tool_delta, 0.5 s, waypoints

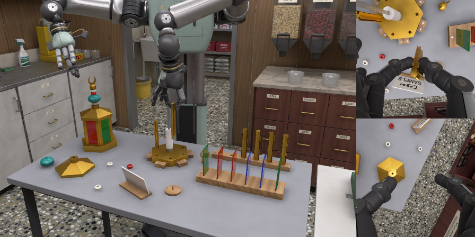R -384 246 1138, 32 90 -29, 13 -35 -93, 53, tips 0 -36 145, 23 103 129, 0 35 147, -23 103 129. L -24 375 1112, 4 98 20, 80 9 -60, 3, tips 0 12 144, 23 -78 145, 0 -9 145, -23 -80 144. Base. Camera 1489, -1 36 93, 100 2 0

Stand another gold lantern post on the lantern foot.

R501500500500500500501t500500500i500500500m500500500r500500500 L497404588515490420497t500480489i500499500m500529482r500502501 B500500500
